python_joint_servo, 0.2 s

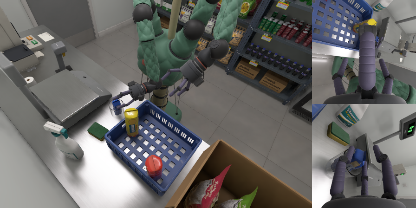R joints -41 53 55 61 60 -85 59, 579 108 126, 94 -31 -10, 11 1 99, 53. L joints 33 -28 48 97 38 39 -11, 463 344 305, 60 -34 -72, 57 -45 69, 102. Torso joints 353. Camera 898 579 832, -51 -35 -79, -64 76 8
right.servo_j([-0.710, 0.924, 0.964, 1.064, 1.049, -1.490, 1.036])
right.gripper.move(0.053)
left.servo_j([0.575, -0.483, 0.836, 1.688, 0.659, 0.682, -0.188])
left.gripper.move(0.102)
torso.move(0.353)

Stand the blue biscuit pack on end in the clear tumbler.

right.servo_j([-0.709, 0.924, 0.965, 1.065, 1.049, -1.488, 1.037])
right.gripper.move(0.070)
